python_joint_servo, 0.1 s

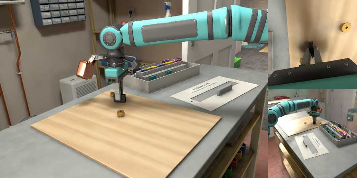R joints -26 30 65 0 84 1, 866 387 33, 0 0 -100, -42 91 0, 12. Base. Camera 235 954 377, 65 -67 -35, -73 -68 -6
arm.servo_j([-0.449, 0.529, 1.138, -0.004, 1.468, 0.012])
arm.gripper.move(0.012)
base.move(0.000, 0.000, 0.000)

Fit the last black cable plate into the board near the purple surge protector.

arm.servo_j([-0.450, 0.529, 1.127, -0.004, 1.480, 0.012])
arm.gripper.move(0.000)
